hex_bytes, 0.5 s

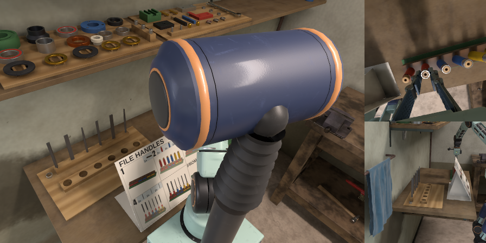R 276 808 936, 0 100 -1, 73 0 68, 24. Base. Camera 942, 6 65 75, 100 -9 0

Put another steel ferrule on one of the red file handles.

7F57FA800800800800B95800800800
